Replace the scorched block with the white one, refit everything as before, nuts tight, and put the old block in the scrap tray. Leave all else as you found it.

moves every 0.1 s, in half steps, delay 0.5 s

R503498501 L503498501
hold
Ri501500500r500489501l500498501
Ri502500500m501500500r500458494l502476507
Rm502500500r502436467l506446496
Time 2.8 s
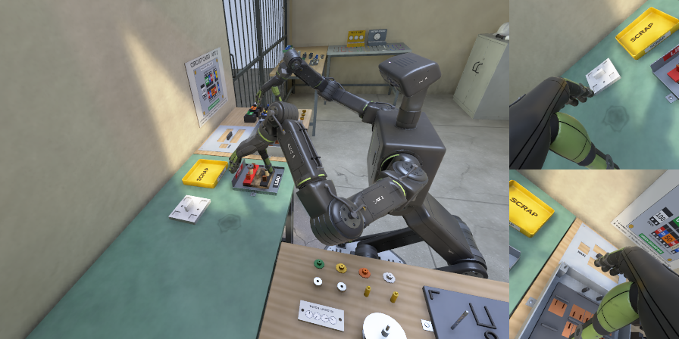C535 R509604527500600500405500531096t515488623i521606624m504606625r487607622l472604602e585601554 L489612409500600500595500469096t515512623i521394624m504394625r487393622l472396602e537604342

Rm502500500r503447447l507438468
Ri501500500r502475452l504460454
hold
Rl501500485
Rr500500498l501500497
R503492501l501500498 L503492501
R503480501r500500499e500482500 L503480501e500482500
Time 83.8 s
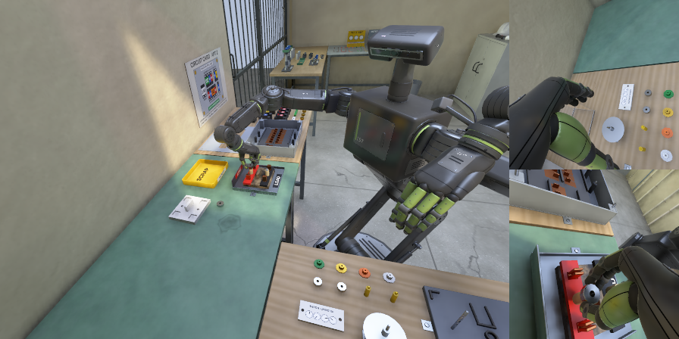C535 R482651474500600500581500558022t516529624i524565625m506566625r490543556l478542551e511590510 L575592336500600500593500536096t515512623i521394624m504394625r487393622l472396602e650593322

R502500503498588501500t501497500i500504500m500503500
R500500504498602501500t501495500i500505500m500505500e506510548
R501498506500604500500t501494500i499505500m500505500r500499502l500499501
R503496505500604500500t500496500i500503500m500503500r500498506l501498505e521500576
R503498505498606501500r500498505l500498504
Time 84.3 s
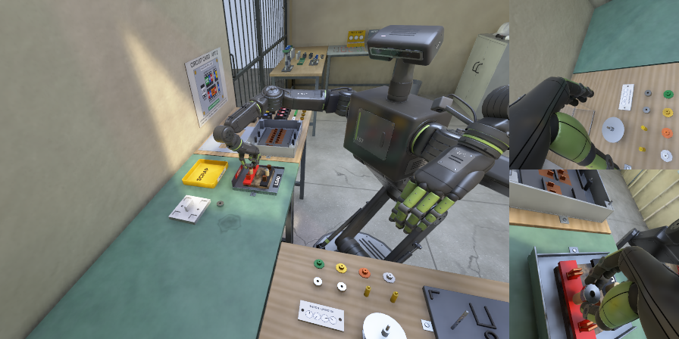C535 R482651474500600500587500549024t515528624i524566625m506567625r490543556l478542551e511590510 L575591336500600500593500536096t515512623i521394624m504394625r487393622l472396602e650593322

R502496503498606501500r500498504l501498504e539496594
R504496502498604501500r500499505l500499505
R504496502498604501500
R503496501498604501500r499501503e553492578
R503496501498596501500r500500502
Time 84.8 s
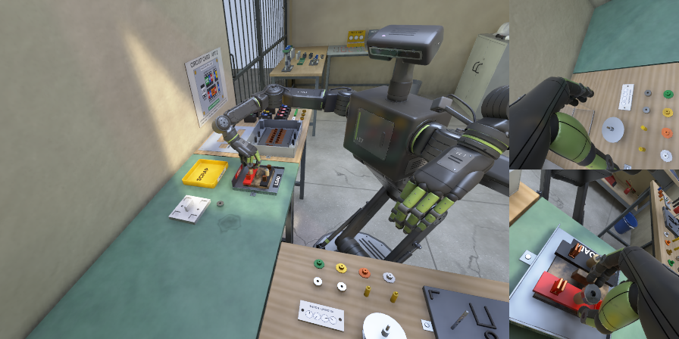C535 R482651475500600501590501456036t516522624i524572625m506572625r490541559l478540553e514593525 L575592336500600500593500536096t515512623i521394624m504394625r487393622l472396602e650593322

R504496500497588502500r500500501e544478548
R504496500498580501500
R503496498497570499500
R503498498497566499500
R504498500499566498500e510498508
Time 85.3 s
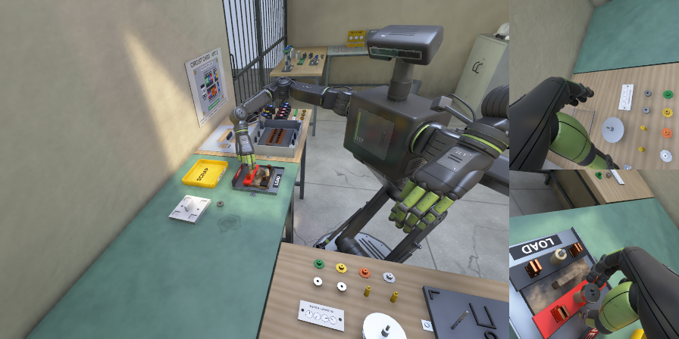C535 R483651475500600501512501401036t515521624i524572625m506572625r490540565l478539559e527591549 L575591336500600500593500536096t515512623i521394624m504394625r487393622l472396602e650593322

R502498499500566500500e500518504
R500498500500568500500
R498498501498572501500
R499498498498578501500
R499498498500586500500
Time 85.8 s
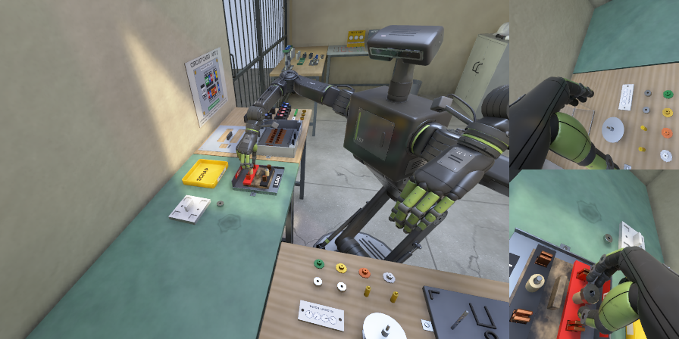C535 R483651475500600500445501417036t515521624i524572625m506572625r490540566l478539559e535587557 L575591336500600500593500536096t515512623i521394624m504394625r487393622l472396602e649593322

R499498498499594498500
R499500498499600498500e445486419
R499500498500604500500
R500500500502606499500e450490404
R500500500501608497500
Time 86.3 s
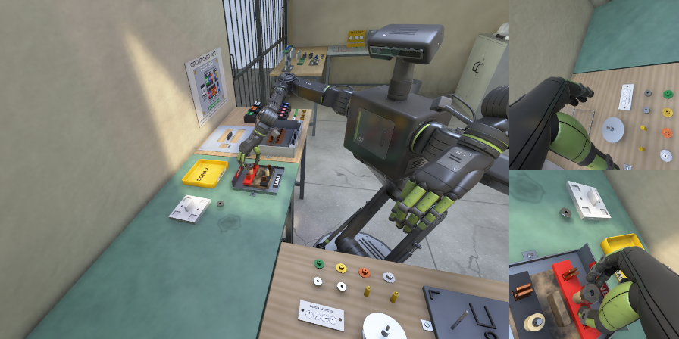C535 R483651475500600500404500471036t515521624i524572625m506572625r490540566l478539559e532589555 L575591336500600500593500536096t515512623i521394624m504394625r487393622l472396602e650592322

R501500502501606497500e468494414
R501500502501606497500e479472417
R499498503499606498500e487468426
R499498503500604500500e492476434
R500500504502600499500e496482444
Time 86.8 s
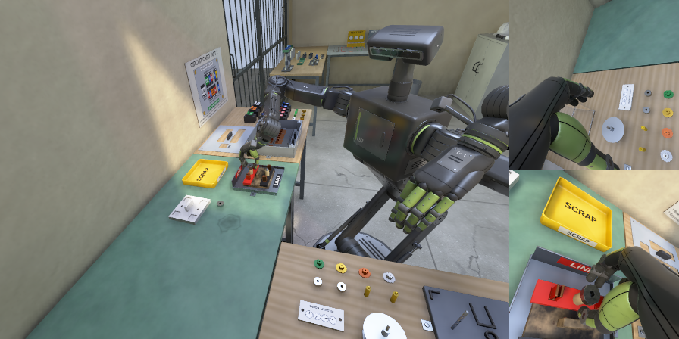C535 R482651474499600500422500562036t515521624i524572625m506572625r490540566l478539559e519586534 L575591336500600500593500536096t515512623i521394624m504394625r487393622l472396602e650593322

R500498504500568500500e497486462
R499496503500528500500
R502498503
hold
hold
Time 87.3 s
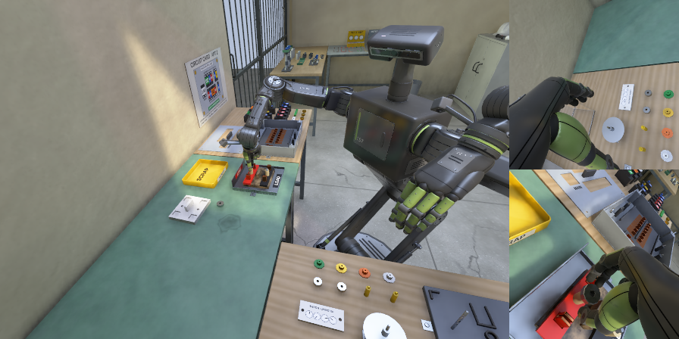C535 R482651474500600500510500599036t515521624i524572625m506572625r490540566l478539559e513581513 L575592336500600500593500536096t515512623i521394624m504394625r487393622l472396602e650593322

hold
R501500502497498499500t500504500i500495500m500495500
R501500502498496501500
R502498503500496500500t499504500m500495500
R502498503500496500500t499504500i500495500m500495500
R501498502500494500500m500495500
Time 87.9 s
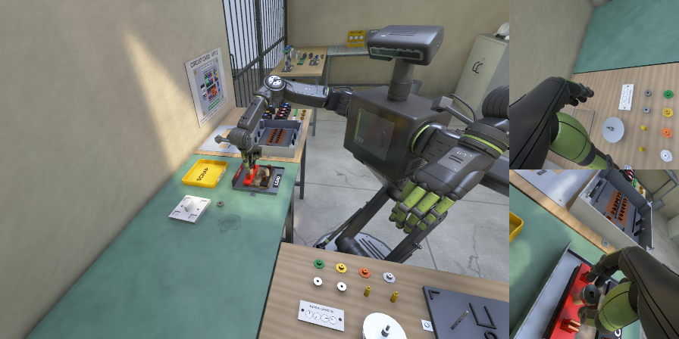C535 R482651474500600501532499595036t515521624i524572625m506572625r490540566l478539559e513579508 L575591336500600500593500536096t515512623i521394624m504394625r487393622l472396602e650593322

R501498502500490500500t500504500i499500500m500499500
R500498500500480500500t501505499i499498499m500497499
R500498500498464501500t501511497i499494498m500494497r500500497l501501498
R501498502498436501500t501515495i499490497m499491496
R503496501498412501500l501501497
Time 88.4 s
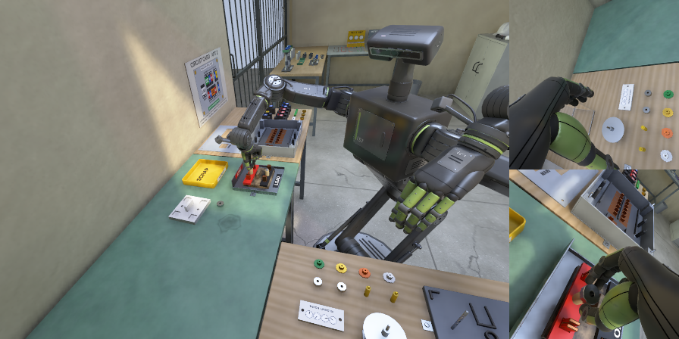C535 R482651474500600500529500596027t515526624i524567625m506567625r490540566l478539559e513579509 L575591336500600500593500536096t515512623i521394624m504394625r487393622l472396602e650593322

R502496499501400502500t500515496i498490498m500490497r500500497l501500497e516474544
R502496499501398502500t500514496
R503496501500398500500r500500497l500500498e521504576
R503494501498398501500r500500497l500500498
R504494500498398501500e533532599
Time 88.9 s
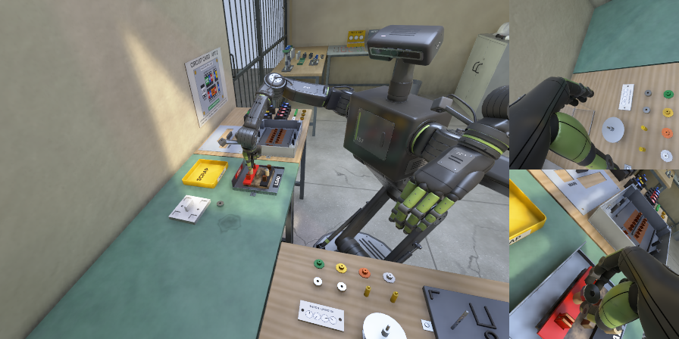C535 R482651474500600500498500600023t516528624i524566625m506566625r490540564l479539558e514577512 L575591336500600500593500536096t515512623i521394624m504394625r487393622l472396602e650593322

R503494501498400501500i499491497r500501497l500501498
R503494501498400501500
R503494501499400503500
R503494501501408502500r499501499l500501499
R503494501500418500500e535510542
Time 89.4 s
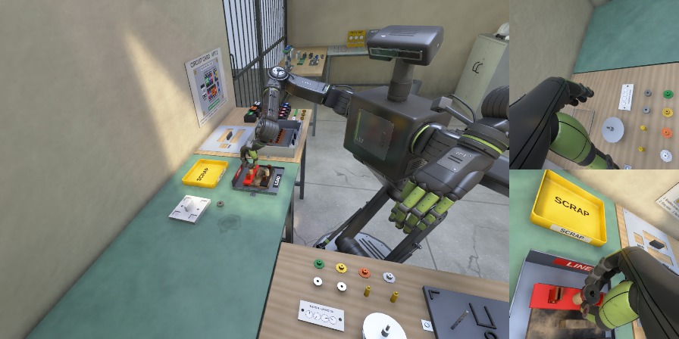C535 R483651475500600500417500555022t515529624i524565626m506566626r491540560l479540554e520576530 L575592336500600500593500536096t515512623i521394624m504394625r487393622l472396602e649593322

R504494502500426500500
R504494502500432500500r500501499l500501499
R504494502500434500500
R502496503499434498500
R502496503499434498500
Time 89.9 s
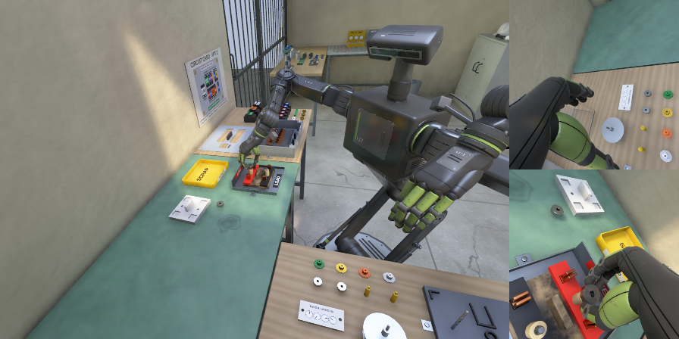C535 R483652475500600501404500473022t515529624i524565625m506566626r491541557l479541552e532584553 L575591336500600500593500536096t515512623i521394624m504394625r487393622l472396602e650593322

R502496503500434500500
R502496503500430500500
R500496504502420499500
R500498504501410497500
R502498503501402497500e450506434
